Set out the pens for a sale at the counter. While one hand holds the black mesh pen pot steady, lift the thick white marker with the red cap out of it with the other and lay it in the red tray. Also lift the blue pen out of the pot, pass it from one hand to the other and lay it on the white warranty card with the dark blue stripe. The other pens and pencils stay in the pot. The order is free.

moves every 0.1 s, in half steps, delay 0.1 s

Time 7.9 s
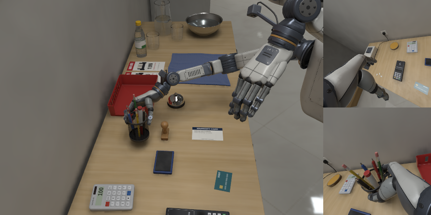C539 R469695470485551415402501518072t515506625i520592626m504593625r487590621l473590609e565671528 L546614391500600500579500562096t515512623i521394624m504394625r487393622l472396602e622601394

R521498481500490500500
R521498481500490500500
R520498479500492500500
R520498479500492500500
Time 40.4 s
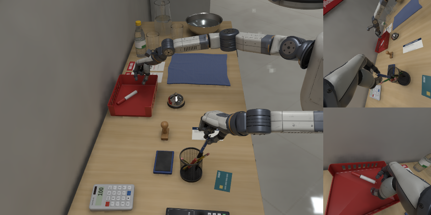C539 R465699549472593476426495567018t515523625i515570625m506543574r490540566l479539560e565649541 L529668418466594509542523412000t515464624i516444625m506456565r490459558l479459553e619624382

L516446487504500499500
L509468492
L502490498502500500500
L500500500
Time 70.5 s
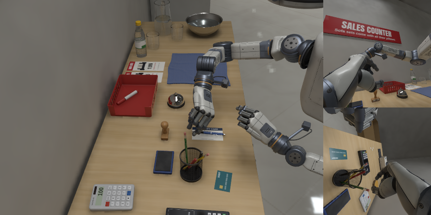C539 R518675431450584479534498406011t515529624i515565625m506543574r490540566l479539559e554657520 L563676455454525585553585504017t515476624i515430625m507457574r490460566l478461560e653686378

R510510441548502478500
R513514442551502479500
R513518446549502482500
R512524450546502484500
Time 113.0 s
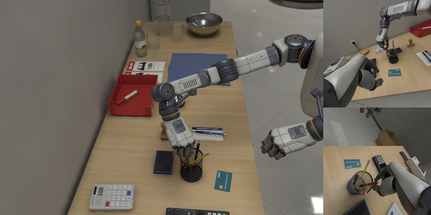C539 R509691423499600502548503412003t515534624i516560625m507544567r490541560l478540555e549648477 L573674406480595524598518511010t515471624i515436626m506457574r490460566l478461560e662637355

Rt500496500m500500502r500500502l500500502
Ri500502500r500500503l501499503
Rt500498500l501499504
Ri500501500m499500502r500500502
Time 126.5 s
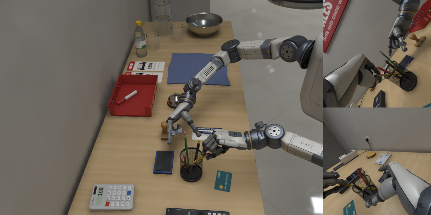C539 R511697447524551418405495469070t515488623i515604624m507543574r490540566l479539559e569663540 L528693423436576488575558467000t515464625i516446626m506456572r490460564l479461558e629663375

Li502510497m500500497r500500497l501500498
Lm500500497l500500498
hold
Lm500500497r500499497l500500498
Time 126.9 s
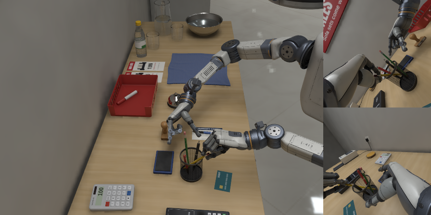C539 R511697447524551418405495469070t515488623i515604624m507543574r490540566l479539559e569663540 L528693423436576488574558467000t515464625i517446626m506456569r490460561l479461555e629663375

hold
hold
L498494502498500498500t502491497i501509497m500499498r499499499l500499499
L498486502495498497500
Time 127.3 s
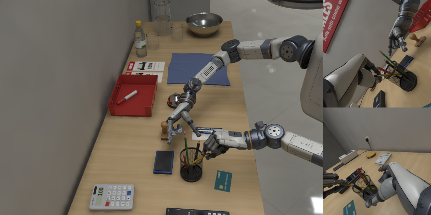C539 R511697447524551418405495469070t515488623i515604624m507543574r490540566l479539559e569663540 L528693423436576488574558467000t515464625i517446626m506456566r490459558l479461554e629663375

L498478502493498497500
L499474504493496495500r500499499l500499499
L499474504495496495500e484464501
L499474504495496495500
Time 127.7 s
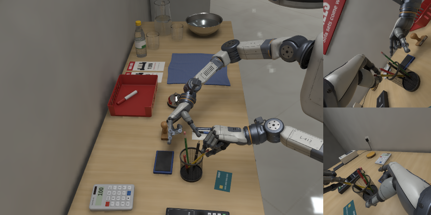C539 R511697447524551418405495469070t515488623i515604624m507543574r490540566l479539559e569663540 L528688423439577483577554466000t515464624i516446626m506455565r490458557l478459553e625656375

L500474502495496495500
L501474504495496497500
L501472504497496496500
L500474502499494494500
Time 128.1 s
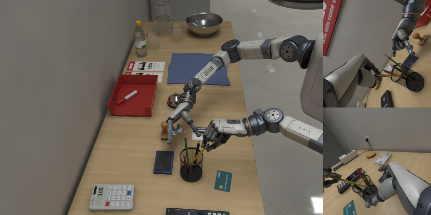C539 R511697447524551418405495469070t515488623i515604624m507543574r490540566l479539559e569663540 L528683423442578478580550466000t515464624i516446626m506455565r490458557l478459552e623650376

L502478502499494494500
L502482502
L500490500500500498500
hold
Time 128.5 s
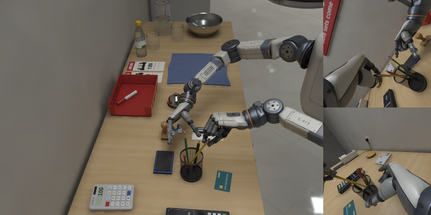C539 R511697447524551418405495469070t515488623i515604624m507543574r490540566l479539559e569663540 L529678424445580476582547468000t515464624i516446626m506455565r490458557l478459552e622647376

hold
hold
hold
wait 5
L496502501499500496500
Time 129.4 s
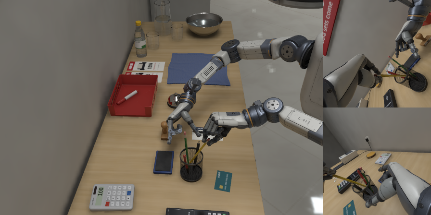C539 R511697447524551418405495469070t515488623i515604624m507543574r490540566l479539559e569663540 L528678423445580476582547468000t515464624i516446626m506455565r490458557l478459552e622646377

L494502499498500490500
L492502500500500488500
L490502500500500488500
L491504504497498486500
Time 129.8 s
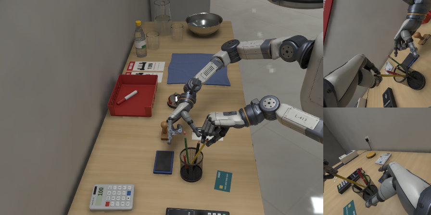C539 R511697447524551418405495469070t515488623i515604624m507543574r490540566l479539559e569663540 L527679423452584475586540468000t515464624i516446626m506455565r490458557l478459552e619643379

L491506504494494489500
L491508506494492489500e481484524
L493510504494492489500e484484522
L490512500496494489500e483496524
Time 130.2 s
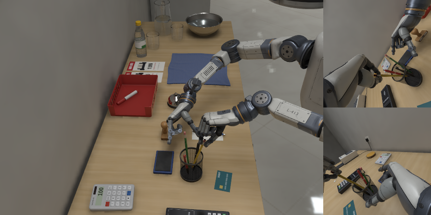C539 R511697447524551418405495469070t515488623i515604624m507543574r490540566l479539559e569663540 L525681424461586469591531471000t515464624i516446626m506455565r490458557l478459552e615640384

L489516498498496488500e488506519
L489516498500498490500e493512514
L491514498500500492500e494516511
L496508499501502496500
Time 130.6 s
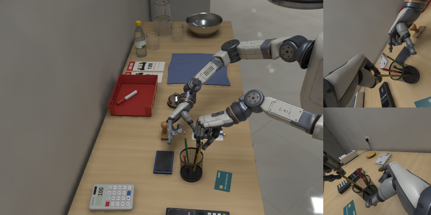C539 R511697447524551418405495469070t515488623i515604624m507543574r490540566l479539559e569662540 L523684423468589467593523472000t515464624i516446626m506455565r490458557l478459552e613642387

hold
L500498500500500500500
L500498500
hold
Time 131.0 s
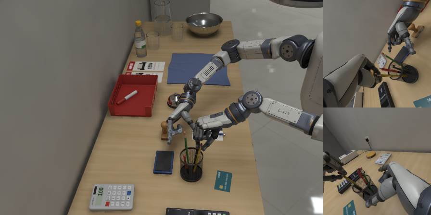C539 R511697447524551418405495469070t515488623i515604624m507543574r490540566l479539559e569663540 L523684423468589468593523471000t515464624i516446626m506455565r490458557l478459552e613642387

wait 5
L502504500
L502506498500498500500
L502506498
L502506498502498502500
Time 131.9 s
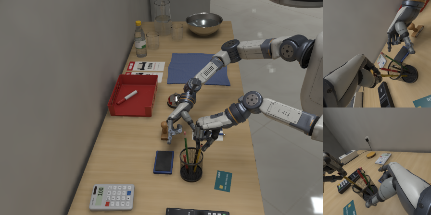C539 R511697447524551418405495469070t515488623i515604624m507543574r490540566l479539559e569663540 L523685423469589467593523472000t515464624i516446626m506455565r490458557l478459552e613643387

L502506498502496502500t503491497
L502504498502496502500
L502504500
L502504498500498502500
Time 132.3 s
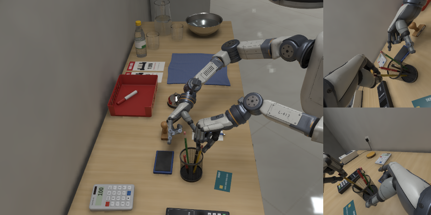C539 R511697447524551418405495469070t515488623i515604624m507543574r490540566l479539559e569663540 L524686423468589468594524475000t516464624i516446626m506455565r490458557l478459552e614644387

hold
Lt500494499i501507498r500500501
Lt500495499i501506498m500501501r500501502l501500501
Lm500501502l501501502
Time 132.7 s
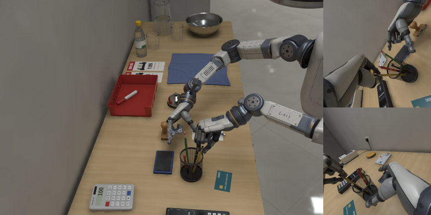C539 R511697447524551418405495469070t515488623i515604624m507543574r490540566l479539559e569663540 L524686422468589468594525475000t517464625i516445626m506455565r490458558l478459552e614644386

Lt500494498r500501502
Lm500500502
hold
hold
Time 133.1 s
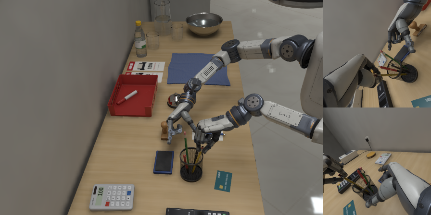C539 R511697447524551418405495469070t515488623i515604624m507543574r490540566l479539559e569663540 L524686422468589468594525475000t516464624i516445626m506456567r490459560l479460554e614644386

hold
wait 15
Lt499494499i501507498l500500501
hold
hold
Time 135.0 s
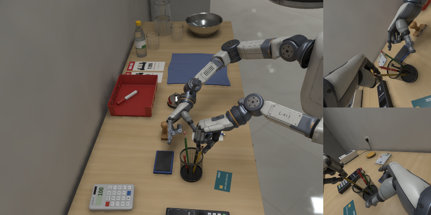C539 R511697447524551418405495469070t515488623i515604624m507543574r490540566l479539559e569663540 L524686422468589468594525475000t515464625i516445626m506456568r490459560l478460555e614644386

hold
hold
hold
hold
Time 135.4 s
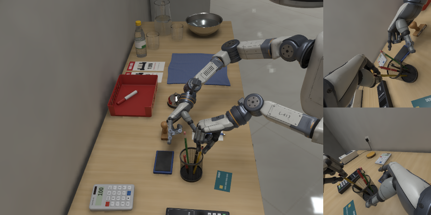C539 R511697447524551418405495469070t515488623i515604624m507543574r490540566l479539559e569663540 L524686422468589468594525475000t515464625i516445626m506456568r490459560l478460555e614644386

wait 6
Lt502494498
hold
hold
Lt501493498
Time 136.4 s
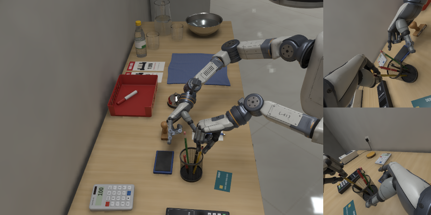C539 R511697447524551418405495469070t515488623i515604624m507543574r490540566l479539559e569663540 L524686422468589468594525475000t515464625i517445626m506456568r490459560l478460555e614644386

hold
Ll501500499
hold
Li501508498
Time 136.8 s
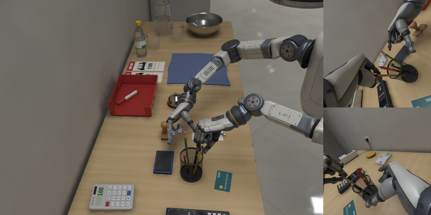C539 R511697447524551418405495469070t515488623i515604624m507543574r490540566l479539559e569663540 L524686422468589468594525475000t515464625i517445626m506456568r490459560l479460554e614644386

Lm500500499
Ll500499500
Lt502492498r500499499
hold
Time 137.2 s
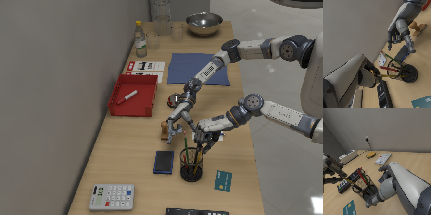C539 R511697447524551418405495469070t515488623i515604624m507543574r490540566l479539559e569663540 L524686422468589468594525475000t515464625i516446626m506456567r490459560l479459554e614644386

Ll500500499
Lm500500499
Lr500500499
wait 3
Lt500496499i500503499
Lt500501500i500499500
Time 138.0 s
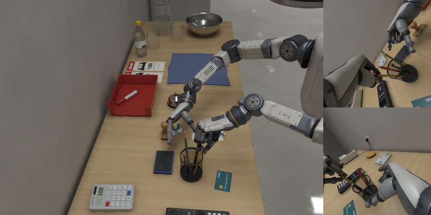C539 R511697447524551418405495469070t515488623i515604624m507543574r490540566l479539559e569663540 L524686422468589468594525475000t516464625i516446626m506456566r490458558l478459553e614644386

Lt500502500i500498500
Lt500504500i499492501
Lt500509499i498485499m500500503r500500502l500500502
Lt500509499i498487498m500500505l501502503
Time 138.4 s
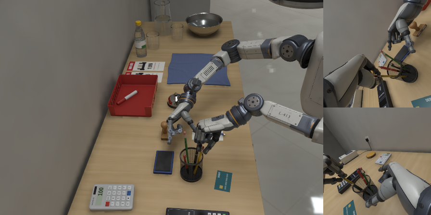C539 R511697447524551418405495469070t515488623i515604624m507543574r490540566l479539559e569663540 L524686422468589468594525475003t515468625i516445627m506456566r490458558l478459553e614644386

Lt500504499i499490498m500500506l501502503
Lt500498500i500497500m500500505r500500502l501501503
Li500501501
Lm500500502r500500502l500500502
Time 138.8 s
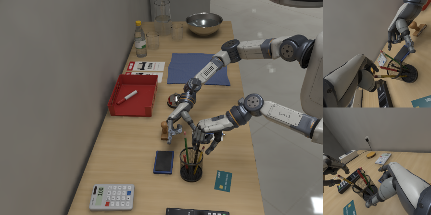C539 R511697447524551418405495469070t515488623i515604624m507543574r490540566l479539559e569663540 L524686422468589468594525475013t515473624i515433626m506456572r490458561l479461557e614644386

Lr500500502l500500502
hold
Lr500500502
Ll500500501
Lr500501501
Lr500501501
hold
